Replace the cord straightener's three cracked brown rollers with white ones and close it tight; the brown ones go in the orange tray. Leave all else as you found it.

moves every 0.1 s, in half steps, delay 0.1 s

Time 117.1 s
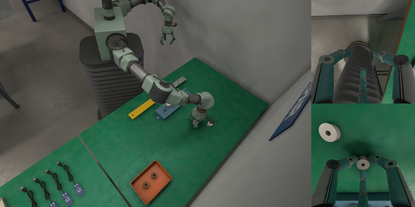C554 R576742388500600500403500477029t500477646i519511646m480511646e512656379 L531710558500600500595500469061t500538646i533481646m467481647e495647618

Rt500514495i483490492m517490492
Ri484491492m516491493
hold
hold
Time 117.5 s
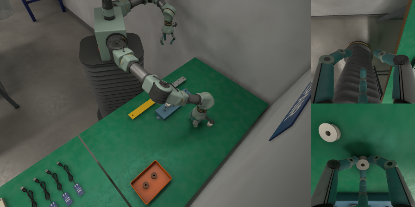C554 R576742388500600500403500477025t500479646i517510646m482510646e512656379 L531710558500600500595500469061t500538646i533481646m467481647e495647618

R496490502
R496478502
R493448505
R489418509
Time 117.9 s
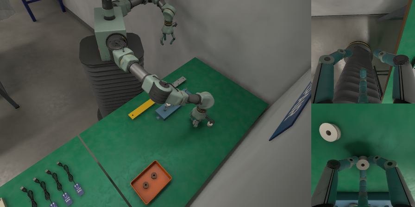C554 R576741388500600499403500477025t500479646i517510646m482510646e511655378 L531710558500600500595500469061t500538646i533481646m467481647e495647618

R473394524
R452384540501500501500e459450473
R426398563
R406422579
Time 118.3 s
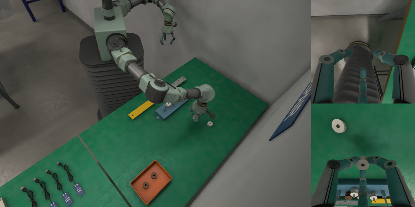C554 R571725393500600500403500477025t500479646i517510646m482510646e505649374 L531710558500600500595500469061t500538646i533481646m467481647e495647618

R391452592
R383474598
R378488603
R381498600
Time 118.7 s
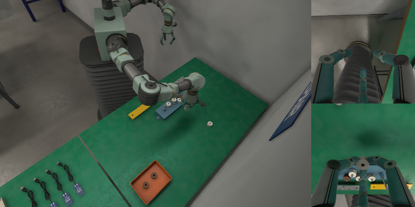C554 R555720406500600500403500477025t500479646i517510646m482510646e497648369 L531710558500600500595500469061t500538646i533481646m467481647e495647618

R402514584
R428530561
R456530536
R477522519
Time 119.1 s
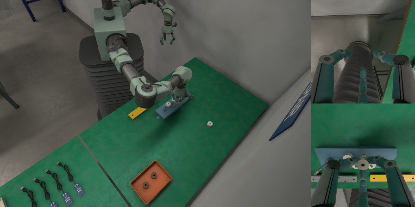C554 R543723417500600500403500477025t500479646i517510646m482510646e495650368 L531710558500600500595500469061t500538646i533481646m467481647e495647618

hold
hold
hold
hold
R494502500
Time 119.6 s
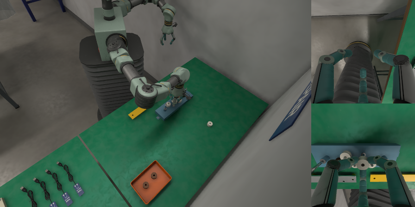C554 R542725418499600500403499477025t500479646i517510646m482510646e495651368 L531710558500600500595500469061t500538646i533481646m467481647e495647618

R494510500500500497500
R496516499
R496518499
R497516500
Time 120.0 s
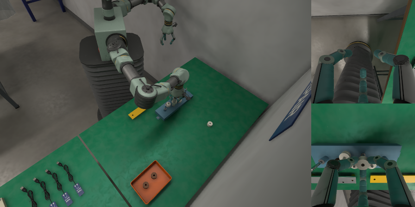C554 R542727418500600500403500477025t500479646i517510646m482510646e494651368 L531710558500600500595500469061t500538646i533481646m467481647e495647618

R497514500
hold
hold
hold
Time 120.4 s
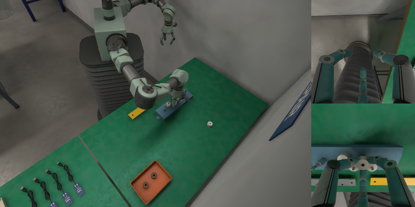C554 R542729418500600500403501477025t500479646i517510646m482510646e495652368 L531710558500600500595500469061t500538646i533481646m467481647e495647618

hold
R496508502
R497520503
R497528503
R499528501t500509496i489493495m512494495
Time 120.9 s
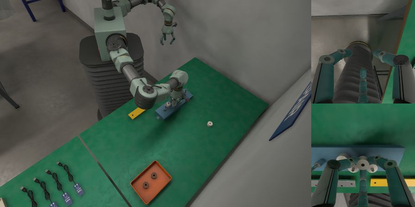C554 R542731418500600500403500477025t500479646i518510646m482510646e495652368 L531710558500600500595500469061t500538646i533481646m467481647e495647618

R499520501t500503499i496498499m504498499
Rt500499500i500501500m499500500
R499504501t500498500i502501500m498501500
Rt500497500i502501500m497501500
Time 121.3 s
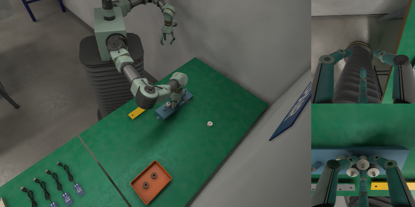C554 R542734418500600500403500477029t500477646i519511646m480511646e496653368 L531710558500600500595500469061t500538646i533481646m467481647e495647618

Rt500496500i503502500m496502500
Rt500493500i506504500m494503500
Rt500495500m495503500
hold
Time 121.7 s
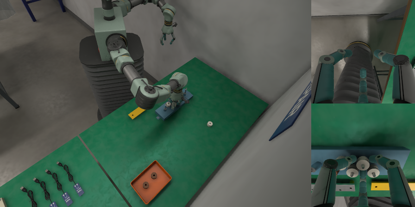C554 R542734418500600500403500477041t500471646i524514646m475514646e496653368 L531710558500600500595500469061t500538646i533481646m467481647e495647618

R496494502i502501500
R496478502
R496462502
R499450501
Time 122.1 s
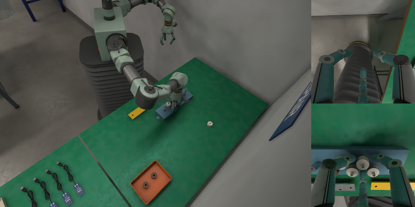C554 R542733418500600500403501477044t500470646i526515647m474515646e495653368 L531710558500600500595500469061t500538646i533481646m467481647e495647618

R499446504500496500500
R508450518500476500500t500503499i495497498m505497498e516478509
R517456535500448500500t500501500i499499500m502500500e538470524
R528468555499418501500t500504499i494497498m506497498
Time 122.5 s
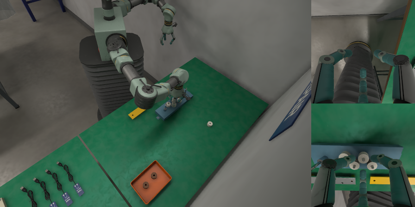C554 R542726419501600500405501469039t500472646i523514646m476513646e496650368 L531709558500600500595500469061t500538646i533481646m467481647e495647618

R535480568499396501500t500508497i490494496m510494496
R540488575499384501500t500501500i498499500m502499500
R540496578500380500500t500497502i504502502m496502502
R537506569501392499500i507504503m493504503
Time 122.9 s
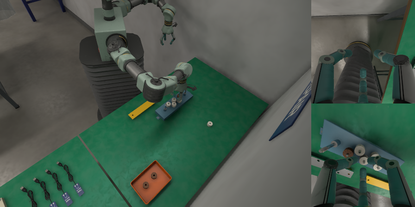C554 R548723429500600500435500424032t500474645i520512645m480511645e507645376 L531710558500600500595500469061t500538646i533481646m467481647e495647618

R529518560501410499500
R520532540501440499500t500499500
R510542525500466500500
R503546511
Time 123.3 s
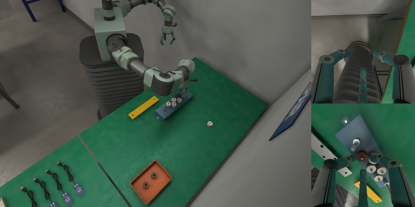C554 R552727437500600500469500405040t500471647i524514646m476514646e514645382 L531710558500600500595500469061t500538646i533481646m467481647e495647618

R499542504t500505500i497498500m503498500
R497530500i496498500m504498500
R497518500t500505500i496498500
Rt500505500i496498500m504498500
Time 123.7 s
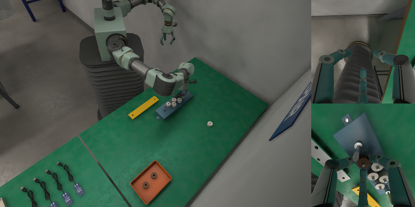C554 R553733437500600500471500404032t500476647i521512646m479512646e516647383 L531710558500600500595500469061t500538646i533481646m467481647e495647618

R499504501t500502499i498499499m502499499
Rt500506498i493496497m507496497
Rt500509496i489493495m511493495
Ri489493495
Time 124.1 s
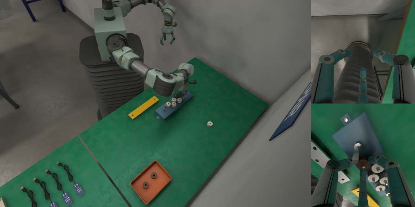C554 R553734437500600500471500404027t500479646i519511646m481511646e516648383 L531710558500600500595500469061t500538646i533481646m467481647e495647618

Rm511494495
Ri489493495
Rt500508497
Ri488493495m511494495
Rt500509496i488493494
R497488500m512493494
R497472500t500510496i487493494
R497454500m513493494
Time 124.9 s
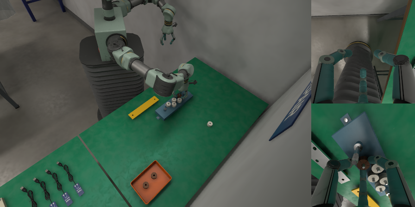C554 R553733437500600500471500404027t500479646i519511646m481511645e516648383 L531710558500600500595500469061t500538646i533481646m467481647e495647618

R496442502
R493434493500504500500
R486424477500510500500i486492493m514492493e472468480
R476428446500524500500t500511495
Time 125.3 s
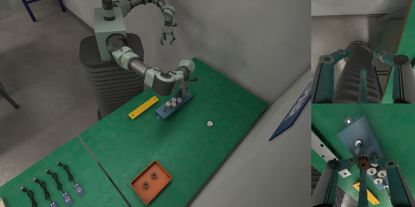C554 R552725436500600500469500405027t500479646i519511646m481511645e513644381 L531710558500600500595500469061t500538646i533481646m467481647e495647618

R462446411500540500500
R450470380500554500500i485491493m515492493
R443486361500562500500
R440494353500566500500
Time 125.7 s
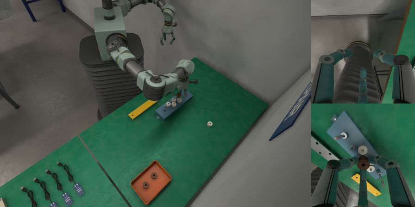C554 R547718421500600500449501414026t500479646i519511646m481511645e499645370 L531710558500600500595500469061t500538646i533481646m467481647e495647618

R438498351499566501500
R438498354499566501500
R438498354499566501500
R440498353499566501500
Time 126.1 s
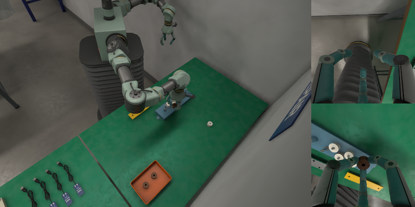C554 R538718399500600501423501436026t500479646i519511646m481511645e478656361 L531710558500600500595500469061t500538646i533481646m467481647e495647618

R440498350497568500500
R438498348497568500500
R437496350497568500500
R437496350499568501500
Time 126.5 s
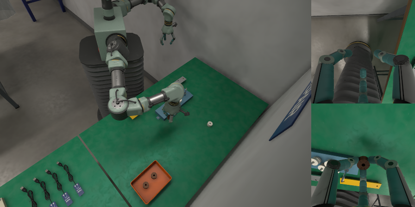C554 R530718377500600501406501466026t500479646i519511646m481511645e461664359 L531710558500600500595500469061t500538646i533481646m467481647e495647618

R438496351499566501500e429524500
R440496350499566501500
R440496350499566501500
R440496350497568500500
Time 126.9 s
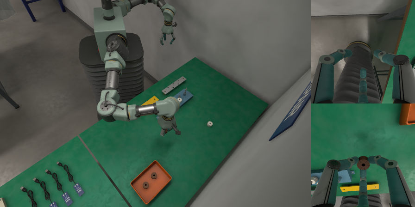C554 R521718355500600501400500499026t500479646i519511646m481511645e451667359 L531710558500600500595500469061t500538646i533481646m467481647e495647618

R438498351497568500500e475504501
R438498351497568500500
R438498351500566500500
R438496351500566500500
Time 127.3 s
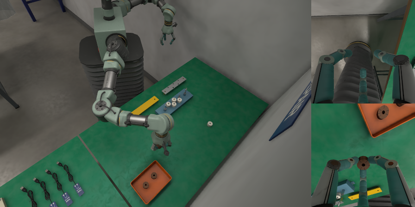C554 R513718333500600501406500533026t500479646i519511646m481511645e448667359 L531710558500600500595500469061t500538646i533481646m467481647e495647618

R438496351499566499500
R440508358497564500500i484492492
R446532369497560500500
R456554394497548500500
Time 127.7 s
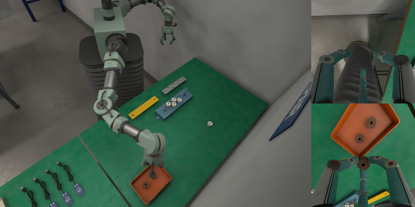C554 R504720311500600501421500562026t500479646i519511646m481511645e452665358 L531710558500600500595500469061t500538646i533481646m467481647e495647618

R471570428497532500500
R481564458497518500500
R491542481
hold
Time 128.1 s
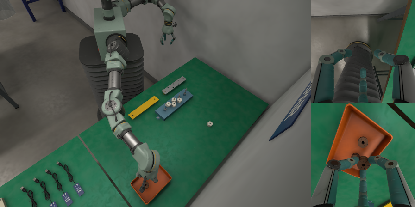C554 R501730302500600501431499572026t500479646i519511646m481511645e459666359 L531710558500600500595500469061t500538646i533481646m467481647e495647618

hold
hold
hold
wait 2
R503486500494522497500
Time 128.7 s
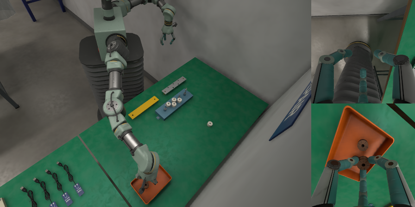C554 R501731301500600500431500573026t500479646i519511646m481511645e459666359 L531710558500600500595500469061t500538646i533481646m467481647e495647618

R508478497490544496500
R512478492486566492500e483512501
R517482491483578489500
R518490489482584487500
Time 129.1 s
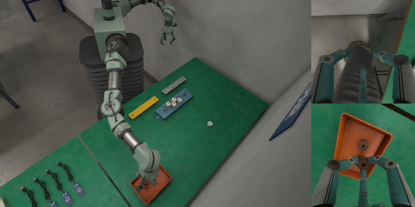C554 R502728300502600494452506588026t500479646i519511646m481511645e457668359 L531710558500600500595500469061t500538646i533481646m467481647e495647618

R519494488482586484500e486514501
R521496486484586479500e486510501
R519498488485586478500e486506501
R518502489486582477500e486506501
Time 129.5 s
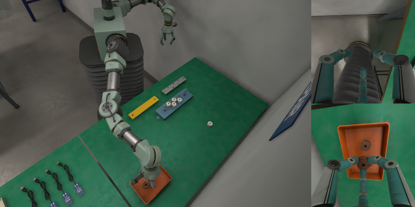C554 R506728298506598484494517598026t500479646i519511646m481511645e454670359 L531710558500600500595500469061t500538646i533481646m467481647e495647618

R518510489488576478500e492510503
R512528487491554483500e509522502
R511548485e520522505
R506560484e533528506
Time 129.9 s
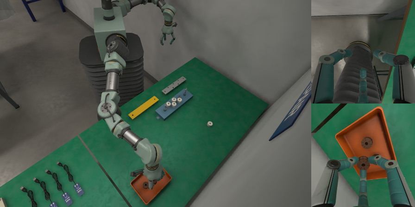C554 R508732295508597476527521594026t500479646i519511646m481511645e453672359 L531710558500600500595500469061t500538646i533481646m467481647e495647618

R504562484499506499500t500508497i488494494m511495495e536520506
R502546489t500503499i496498498m504498499e530516506
Rt500499500i501500500m499500500
Rt500498500i502501500m498501500
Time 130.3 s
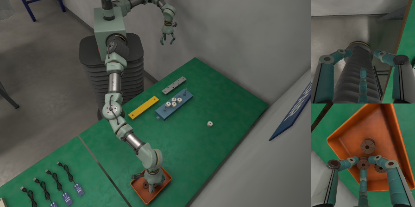C554 R509740293508597476530521593028t500478646i520512646m481511646e458675360 L531710557500600500595500469061t500538646i533481646m467481647e495647618

Rt500497500i502501500m497501500
Rt500497500i503502500m497502500
hold
Rt500497500
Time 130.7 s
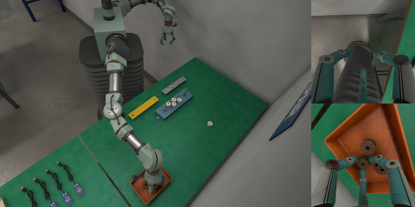C554 R509741293508597475530521593035t500475646i522513646m477513646e458675360 L531710558500600500595500469061t500538646i533481646m467481647e495647618

Ri502501500m499501500
R497494503t500498500m499501500
R496476507
R493456513t500499500
R492440517m499500500
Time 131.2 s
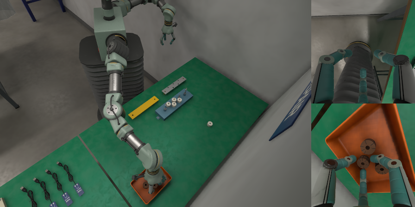C554 R509739293508597475530521593039t500472646i524514646m476514646e457674360 L531710558500600500595500469061t500538646i533481646m467481647e495647618

R494434521
R510432531500494500500
R532434545500488503500t500498500i502501500m498501500
R562448568500478503500e513482495
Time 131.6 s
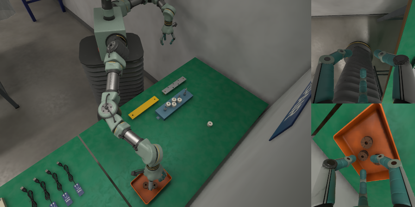C554 R510729297508597475528521594041t500472646i525514646m475514646e453670359 L531710558500600500595500469061t500538646i533481646m467481647e495647618

R587466591500472506500e527484497
R604484606500466506500e538490500
R611492616500464506500e554482498
R613496617500462506500e562480500
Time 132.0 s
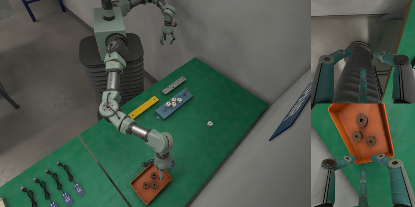C554 R524726311509597476513522597044t500470646i526515646m474515646e456668359 L531710558500600500595500469061t500538646i533481646m467481647e495647618

R614494618500462506500e572464501
R613494620500462506500e581454504
R613494620500462506500e592442506
R613498620500462506500
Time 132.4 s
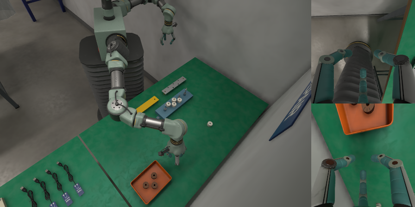C554 R541725328510597478494523597044t500470646i526515646m474515646e467663359 L531710558500600500595500469061t500538646i533481646m467481647e495647618

R613498620500462506500
R614498621500462506500
R613496620500462506500
R613496620502462504500
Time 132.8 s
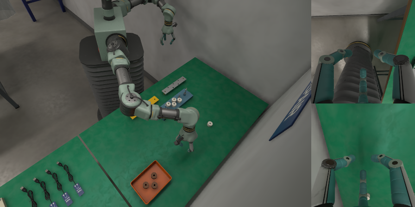C554 R558726345511597480474523594044t500470646i526515646m474515646e482655362 L531710558500600500595500469061t500538646i533481646m467481647e495647618

R614496618502462504500
R614496618499462504500
R616496620499462504500
R614496621499460504500
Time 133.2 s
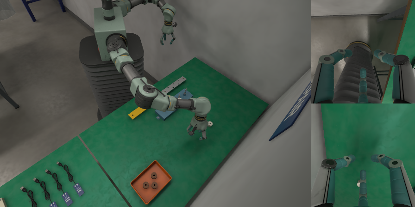C554 R576726362512598482456522587044t500470646i526515646m474515646e500650370 L531710558500600500595500469061t500538646i533481646m467481647e495647618

R614498621500462503500
R611504618499462501500
R605516610499464501500
R582536588499472501500
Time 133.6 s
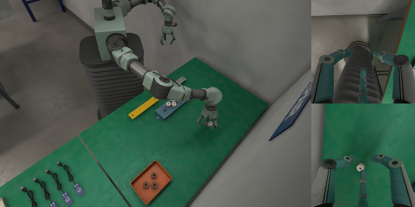C554 R593726379514598484440521577044t500470646i526515646m474515646e516649383 L531710558500600500595500469061t500538646i533481646m467481647e495647618

R555554561499480501500
R528548534
hold
hold
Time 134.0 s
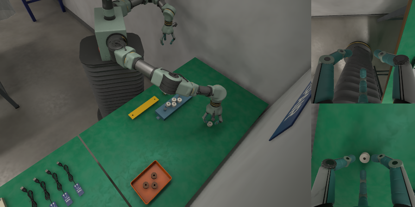C554 R600734387514598485433521571044t500470646i526515646m474515646e524654391 L531710558500600500595500469061t500538646i533481646m467481647e495647618

hold
hold
hold
R497514503
R496532502
